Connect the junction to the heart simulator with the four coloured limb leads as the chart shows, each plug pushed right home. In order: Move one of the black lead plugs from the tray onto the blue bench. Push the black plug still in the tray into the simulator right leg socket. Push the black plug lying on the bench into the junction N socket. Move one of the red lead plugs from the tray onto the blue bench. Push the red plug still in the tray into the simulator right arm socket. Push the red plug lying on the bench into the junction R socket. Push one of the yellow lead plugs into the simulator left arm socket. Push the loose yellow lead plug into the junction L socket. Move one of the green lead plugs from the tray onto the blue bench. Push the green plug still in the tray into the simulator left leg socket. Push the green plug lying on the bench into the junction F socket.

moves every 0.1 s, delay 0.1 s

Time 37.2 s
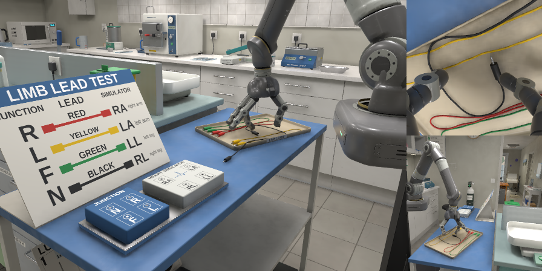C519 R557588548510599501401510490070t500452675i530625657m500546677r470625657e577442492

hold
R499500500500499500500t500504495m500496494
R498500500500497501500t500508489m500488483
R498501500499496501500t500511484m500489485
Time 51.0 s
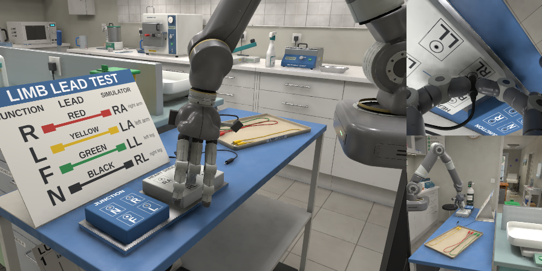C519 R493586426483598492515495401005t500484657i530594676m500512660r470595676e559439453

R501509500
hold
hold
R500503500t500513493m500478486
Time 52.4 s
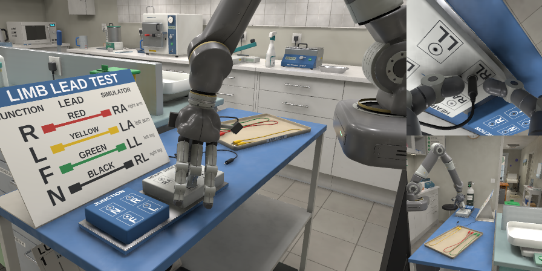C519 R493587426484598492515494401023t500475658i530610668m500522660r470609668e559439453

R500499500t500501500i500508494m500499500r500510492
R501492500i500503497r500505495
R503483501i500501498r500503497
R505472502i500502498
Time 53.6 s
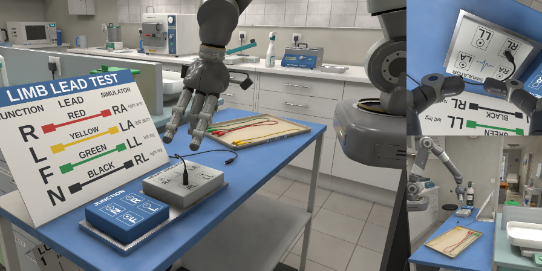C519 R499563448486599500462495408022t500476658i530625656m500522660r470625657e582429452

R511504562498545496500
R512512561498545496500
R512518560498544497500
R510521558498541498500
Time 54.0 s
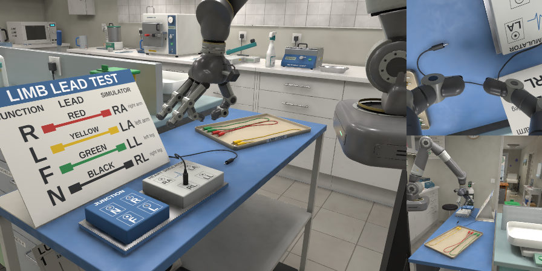C519 R505564475495600503411497455022t500476658i530625656m500522660r470625657e581430457

R507523554498537498500
R500523548498529499500
R492524540499521500500
R485527530500513500500
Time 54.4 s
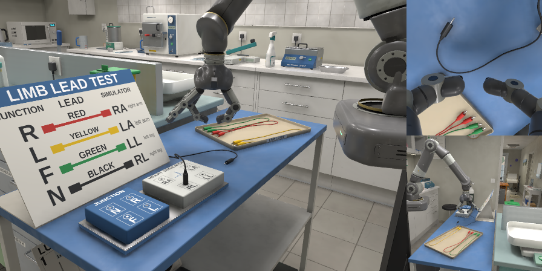C519 R507574499499600501400499510022t500476658i530625656m500522660r470625657e571435467

R483530521500506500500
R487528512500502501500
R494521504
R499510500
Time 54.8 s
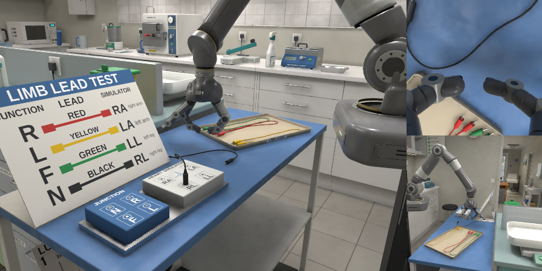C519 R501586509500600499403500524022t500476658i530625656m500522660r470625657e559444476

R500503499
R500500499
hold
R500498500
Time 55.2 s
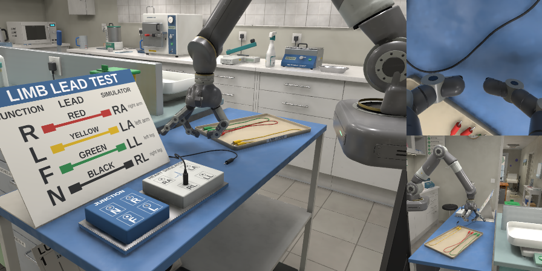C519 R501589509499600500403499523022t500476658i530625656m500522660r470625657e558445476

R500492500
R500483500
R500472500
R500464500
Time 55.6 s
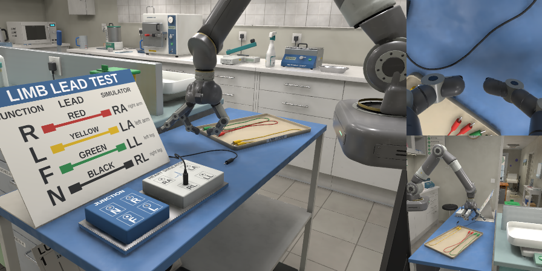C519 R501585509499600500403499523022t500476658i530625656m500522660r470625657e560443475

R500469500
R500479500
R500490500
hold
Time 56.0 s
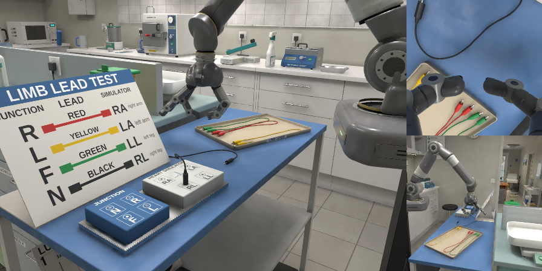C519 R501572509498600500403498523022t500476658i530625656m500522660r470625657e566438471

hold
hold
R503502495500503500500
R508505489500506500500
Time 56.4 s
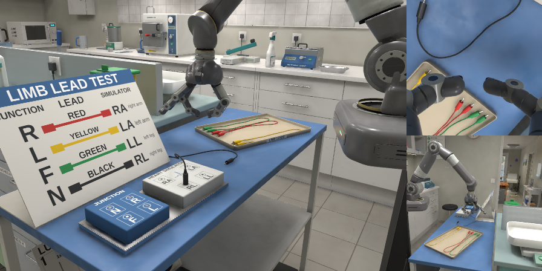C519 R501572509499600500403499524022t500476658i530625656m500522660r470625657e566438471

R514510480500510500500
R519515473500514500500
R525518465500518500500
R530519460500519500500
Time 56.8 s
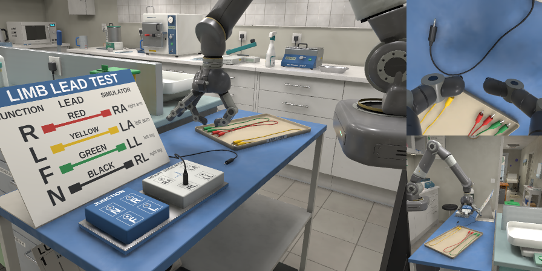C519 R508577499499600500409499541022t500476658i530625656m500522660r470625657e568436467

R528519462500515500500
R522519470500511499500
R513518483500506499500
R505516493500502500500
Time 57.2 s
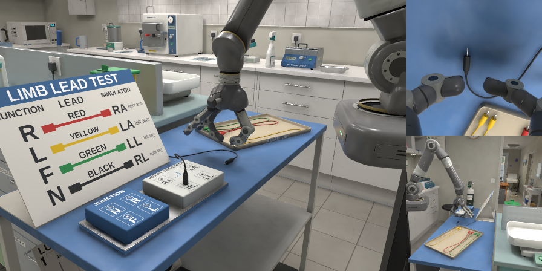C519 R518584485499600501419499559022t500476658i530625656m500522660r470625657e570434461

R502510498
hold
hold
hold
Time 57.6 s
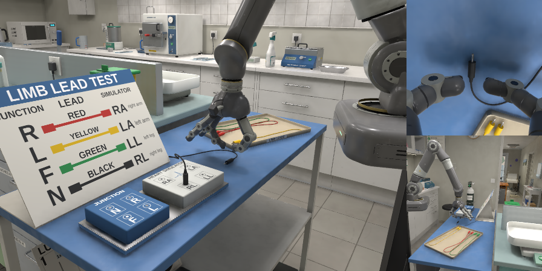C519 R520589483499600501420499560022t500476658i530625656m500521660r470625657e567436461

R500508501500501500500
R502517501
R503521501500501500500
R502521501500501500500
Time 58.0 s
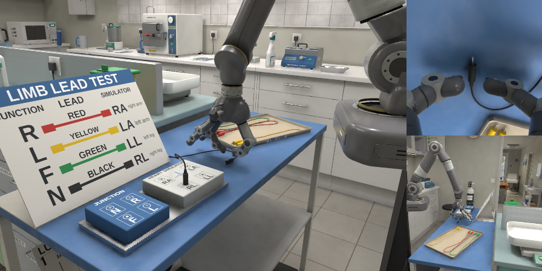C519 R520593484499600501421499561022t500476658i530625656m500521660r470625657e564437462

R501517500
R500511500
R500505500
hold
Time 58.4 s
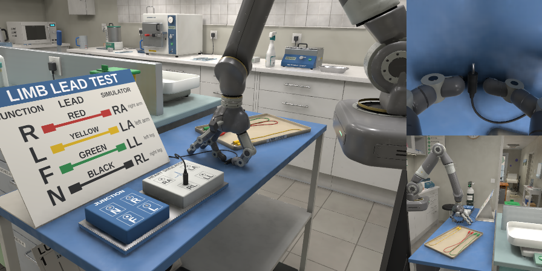C519 R521600484499600501421499562022t500476657i530625656m500521660r470625657e558441465

hold
Rt500504500m500495500
hold
hold
Rt500503501m500496501
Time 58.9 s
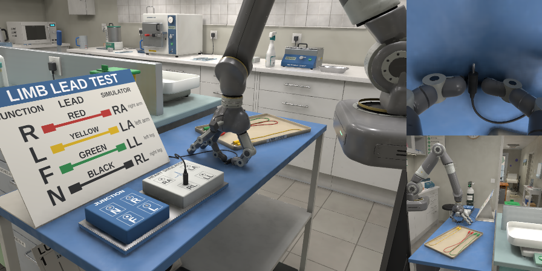C519 R521600484499600501421499562017t500478657i530625656m500518660r470625657e558441465

Rt500503501m500496501
Rt500503501m500496501
Rt500504500m500495500
Rt500501500m500498500
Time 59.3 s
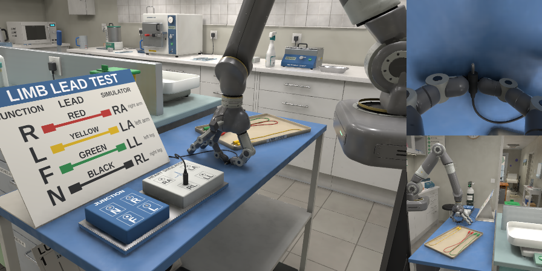C519 R521600484499600501421499562010t500481658i530625656m500514660r470625657e558441465

Rt500500499i500498502m500497498r500499501
Rt500502499i500493506m500495497r500495505
R501502500t500503498i500493506m500493496r500493506
Rt500504499i500492506m500492497r500492507
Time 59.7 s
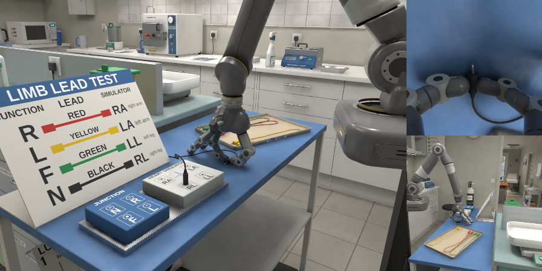C519 R521600484499600501421499562007t500482657i530623658m500512659r470624658e558441465

Ri500492506m500493497r500491507
Ri500492506r500492506
Rt500505498i500492506r500492506
Ri500492506m500493497
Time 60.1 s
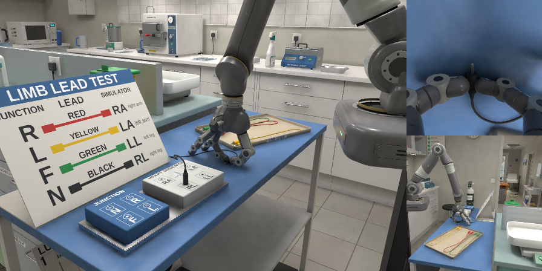C519 R520600484498600502421497562006t500482657i530619661m500511659r470616665e559441465

hold
R502498499
R502490498t500505498i500492506r500494504
R502480497499499498500i500492505m500492496
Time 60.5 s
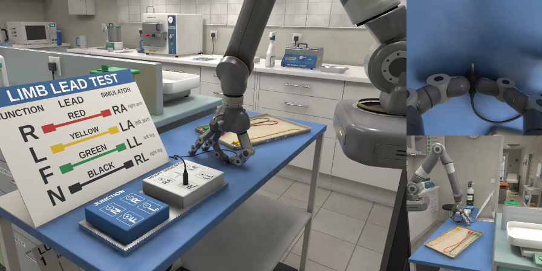C519 R520599484498600502421497562006t500482657i530616664m500511660r470613667e559441464

R501472495499497499500i500492505
R501470485500492501500i500492505r500497502
R501473473501485502500i500492505r500496502
R502475460502478503500i500492504
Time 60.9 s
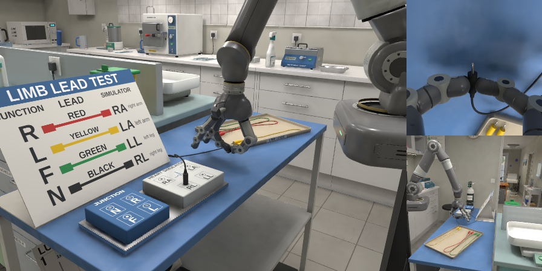C519 R521589481497600501418497556006t500482658i530605671m500511660r470608670e569434460

R502476449502472505500
R500478443502470506500i500496502r500496502
R498481441501470506500i500496502r500495502
R493485441500473505500
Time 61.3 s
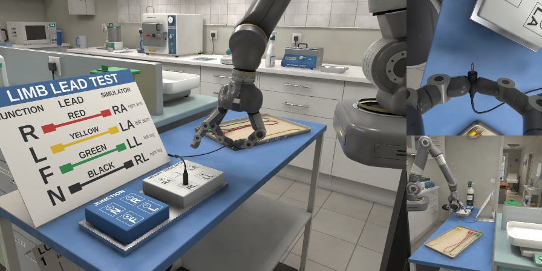C519 R521578460489599503403489520006t500482658i530598675m500511660r470603673e585428450

R488488441499476505500r500496502
R481491441498480504500i500499500r500495502
R475494442498484503500
R469498444498486503500
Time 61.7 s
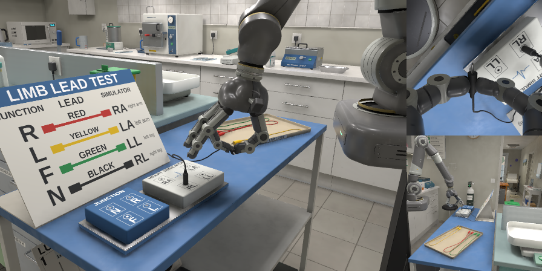C519 R516572434481598497403481483006t500482658i530594677m500511660r470597675e590427445

R465501447498487503500
R462504450498485503500
R458506454497481504500
R455508458496476505500
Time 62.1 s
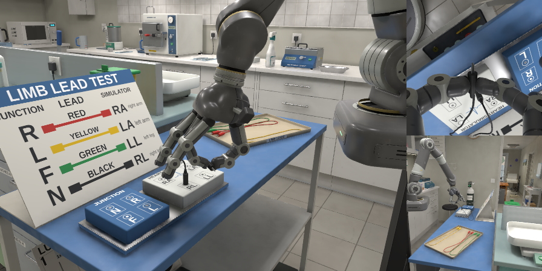C519 R502572410479597492410477462006t500482658i530594676m500511660r470594676e577430441

R453511462496473505500
R455515468495474505500
R462519475495479504500
R473519483496486503500
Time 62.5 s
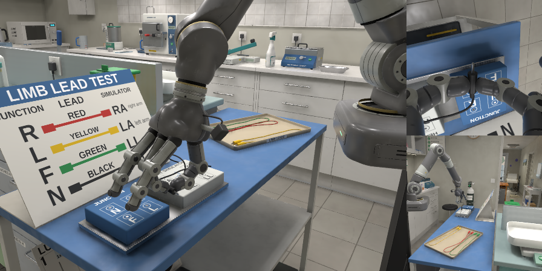C519 R483577392479595479433470432006t500482658i530594676m500511660r470594676e556440443

R484518489497493502500
R492513494
R496506498499500501500
R499501501
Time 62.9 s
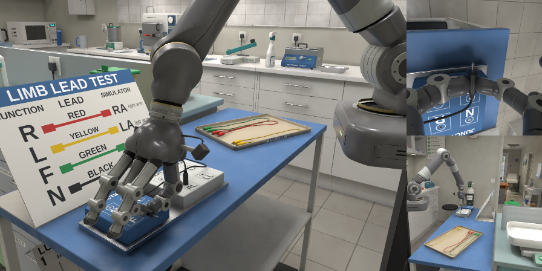C519 R475584386480594473443466425006t500482658i530594676m500511660r470594676e545449445

R500500502500500501500
R500500501
hold
R500503499
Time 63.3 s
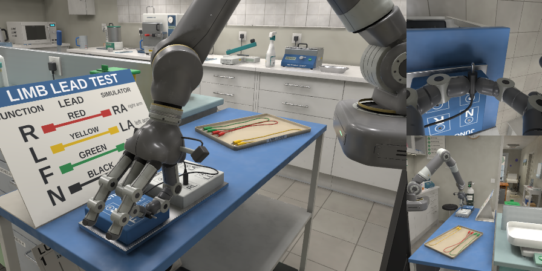C519 R474584386479594473444466425006t500482658i530594676m500511660r470594676e545449445

R499508498
R497512497
R497513496
R498512496
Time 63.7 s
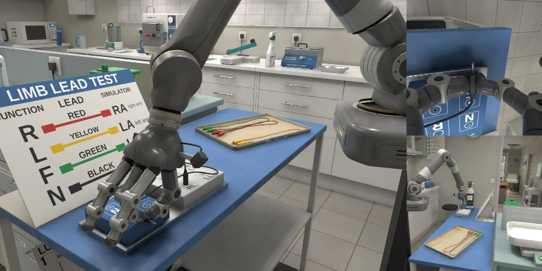C519 R474587385480594473444466425006t500482658i530594676m500511660r470594676e543451444

R497512498
R497510499
R497506500
R497503500
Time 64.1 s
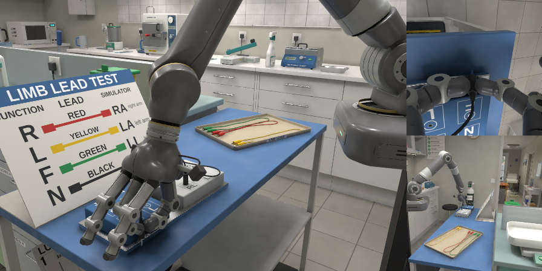C519 R473592383480594473444466425005t500483657i530594676m500511660r470594676e540454442

hold
hold
hold
Rt500506497i500502499m500490495r500502499
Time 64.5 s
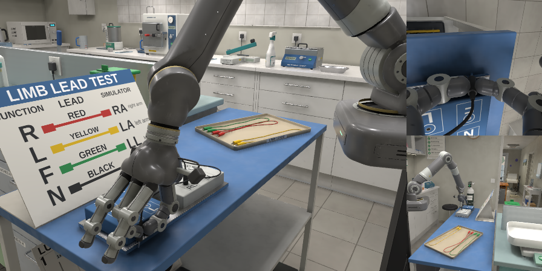C519 R473593383479594473444466425005t500483658i530595676m500511660r470595676e540454441

Rt500511494i500505498m500484490r500505498
Rt500514492i500503499m500478486r500503499
Ri500501500
R499499501t500515491i500498501m500477485r500498501
R501496501i500497501
R504491502r500498501
R507482504
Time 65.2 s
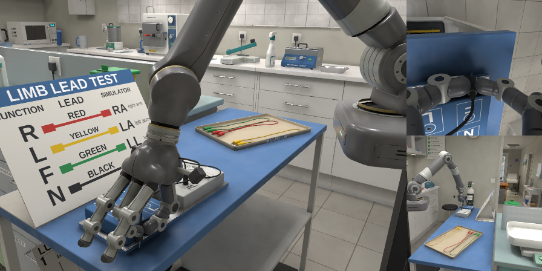C519 R473592383479594473444466425005t500483658i530596676m500511660r470597676e540454441

R506476506t500512493i500498501m500482488r500497501
R500477508502500499500t500508495i500496502m500487492r500495502
R492481510504500498500i500498501r500497501
R479487514508501497500t500510495m500484491r500499500
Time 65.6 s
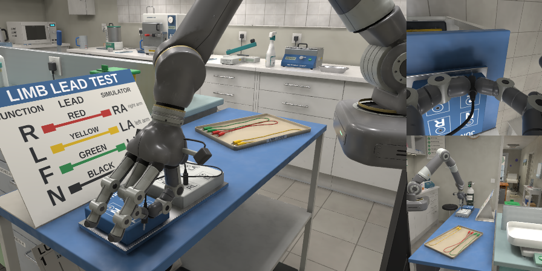C519 R475584386479594474444466424005t500483658i530593677m500511660r470593677e546448444

R469491518512502496500t500509495m500485491r500501500
R466492519515503496500t500510495i500501499
R467491519515503496500t500511494i500502499m500482489r500502499
R474495515512502497500t500513492m500480487
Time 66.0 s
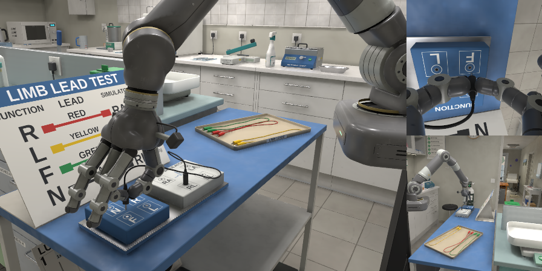C519 R463579393484598490440482422005t500483658i530592677m500511660r470593677e544450438

R481501512509501498500t500515491m500478485
R490507507505501499500m500477484
R496511502t500514492m500478486
R499508501m500479487r500499500
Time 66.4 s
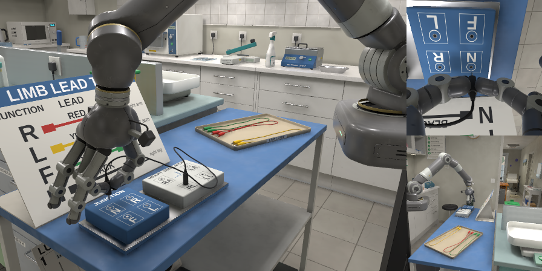C519 R455578399488599502438494421005t500483658i530594676m500511660r470594676e539456433

R500503500501500501500t500510495i500498501m500484491r500497501
Rt500508496m500488493r500498501
Ri500499500r500500501
Ri500501500r500501500
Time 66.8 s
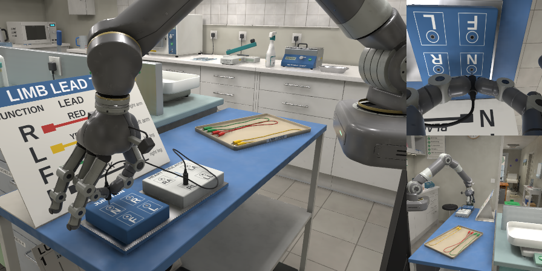C519 R455581399487599504438495422005t500483658i530593677m500511661r470592677e538457432

hold
R501501499501499502500
R502502499501498503500
R502503499501498503500
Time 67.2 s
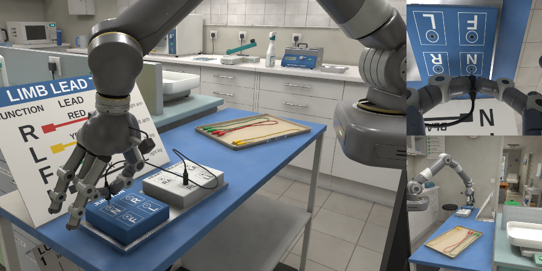C519 R455581399486599504439495421005t500483658i530594677m500511661r470593677e538457431

R501503500501499503500
R501504501
R501505501
R500505500
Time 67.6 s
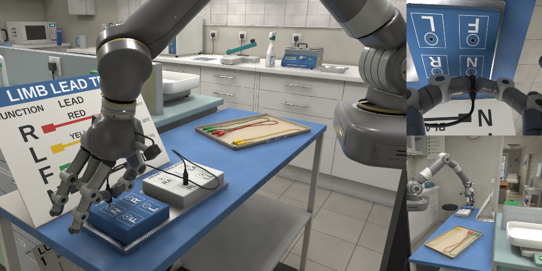C519 R455583399482598505440493420005t500483658i530594677m500511661r470593677e539456430

R500504500
Rt500509495i500501499m500485492r500501499
Rt500511494m500483490
Rt500512493m500481488
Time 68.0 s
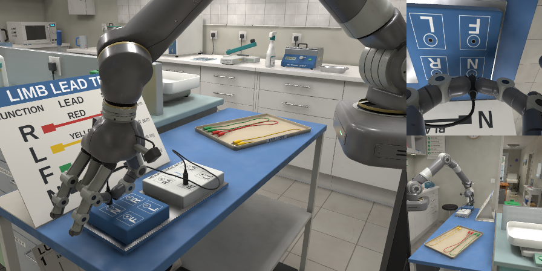C519 R455584399482598505440493420005t500483658i530594677m500511661r470593677e539457430

Rt500514492m500479486r500501500
R500503499t500516491m500476484
R500506499
R500508500
R500509500
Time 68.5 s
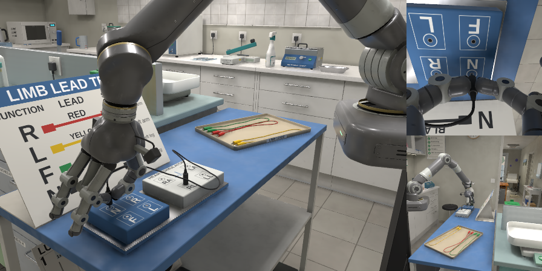C519 R455584399482598505440493420004t500484658i530595676m500511661r470595676e539457430

R501510499
R500511499
R500511500
hold
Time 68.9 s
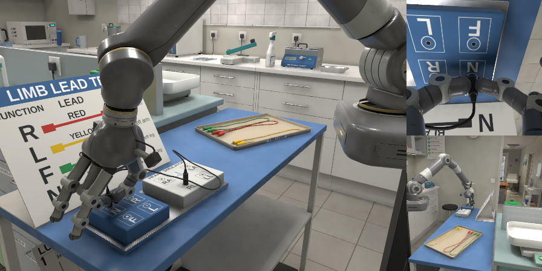C519 R455586399481598505440493420005t500484658i530595676m500511661r470595676e538458429

hold
R500505500
hold
R500503500t500514492i500503499m500479486r500503499
R500500500t500505496i500514493m500491493r500514492
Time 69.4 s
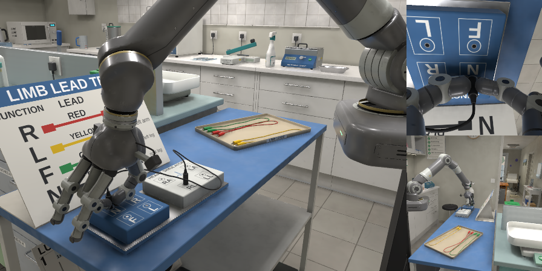C519 R455587399482598505440493420004t500484658i530595676m500511661r470595676e538458429

R500499500t500495499i500522488m500506498r500524485
R500498500t500492500i500520487m500511500r500521486
Rt500491501i500515489m500513501r500514490
Rt500494500i500510491m500508501r500508493
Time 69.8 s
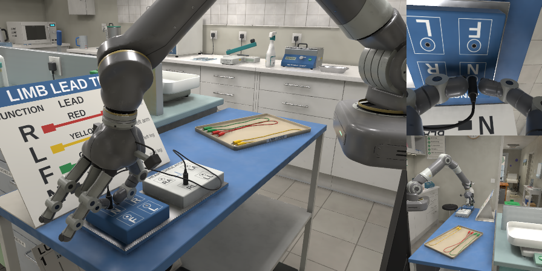C519 R455586399482598505440493420016t500479658i530617664m500518659r470617663e538458429

Rm500503500r500506496
Rt500499500i500503497
R500500500
hold
hold
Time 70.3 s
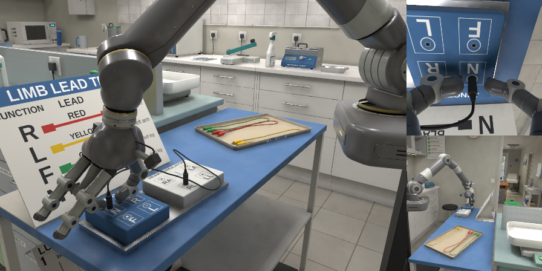C519 R455586399482598505440493420025t500475658i530625657m500523660r470625657e538458429

R501493499t500492500m500508500
R502484499t500487504m500517508
R504473499t500483512m500517514
R506467501500500499500t500483516m500511513
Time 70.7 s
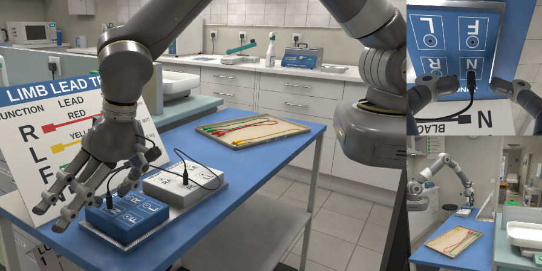C519 R455583398482598505441493420038t500469659i530625657m500530662r470625657e539456430

R509467510m500508509
R512472522500501499500
R516475536500502498500t500496503
R519478547500502497500t500499500
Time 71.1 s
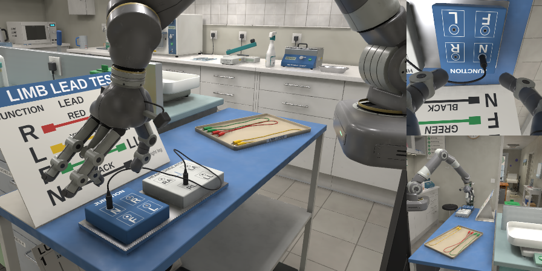C519 R460568405483598505440493420070t500452675i530625657m500545677r470625657e547448434

R521482552500502497500t500501499
R522486555500502497500
R523490555500502497500
R523494556500502497500
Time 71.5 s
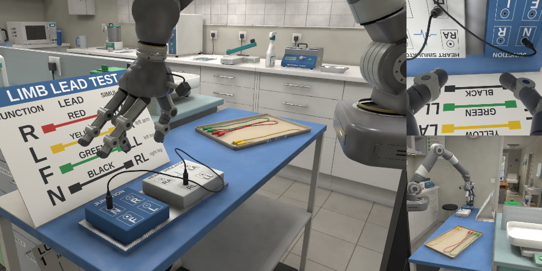C519 R470560428486599505438495422071t500452675i530625657m500546677r470625657e558439444

R524498556500502496500
R524501556499502496500
R524504555500502497500
R524506555500502497500
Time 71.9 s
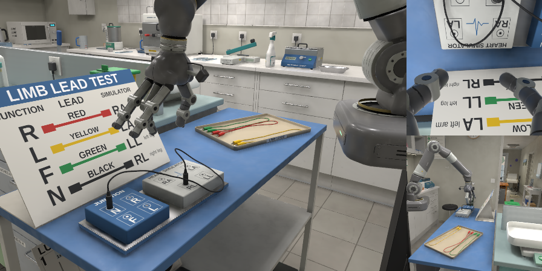C519 R480560452490599504435497424070t500452675i530625657m500546677r470625657e567434452

R524507554500502497500
R524509554500503497500
R525510554
R525510554500502498500
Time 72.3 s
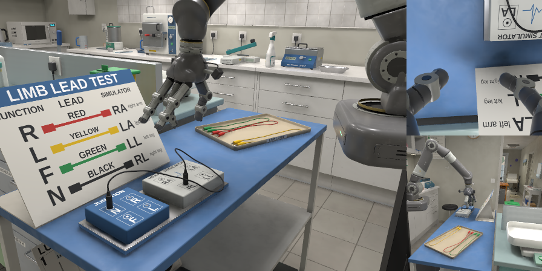C519 R491563476494600504433499426070t500452675i530625657m500546677r470625657e571433459

R525510554500502498500
R524510554500502497500
R524510554500502497500
R524509555500502498500
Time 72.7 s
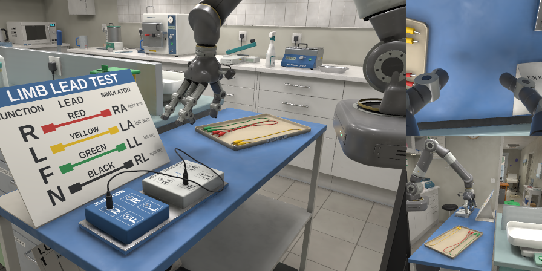C519 R502568501497600503431501428070t500452675i530625657m500546677r470625657e573434467

R524509554500502498500
R524510554
R523512554500501498500
R523514552500502498500
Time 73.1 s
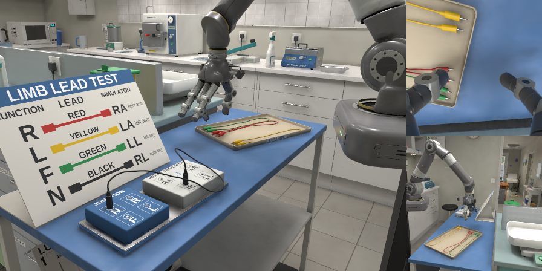C519 R513572525500600503430502429070t500452675i530625657m500546677r470625657e573437478

R521517546
R517519537500501499500
R510518523
R505515511
